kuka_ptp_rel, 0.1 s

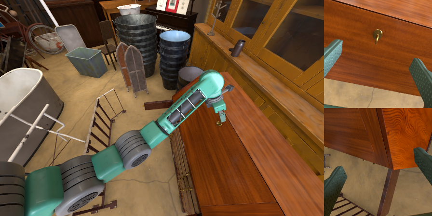R joints 47 -41 29 135 91 -132 -149, 304 -333 1128, 60 31 -73, -7 -90 -43, 104. L joints -5 34 35 45 48 -107 8, 711 117 1177, 41 -28 -87, -56 -83 0, 104. Torso joints 437. Base. Head 49 52. Camera 249 56 1653, 41 46 -79, 75 -66 0

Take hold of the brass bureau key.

R: PTP_REL {A1 0.08, A2 -0.01, A3 0.08, A4 0.00, A5 0.15, A6 -0.16, A7 0.10}
L: PTP_REL {A1 0.01, A2 -0.01, A3 -0.01, A4 0.13, A5 0.08, A6 -0.15, A7 0.10}
SET_torso({t1 -8.8})
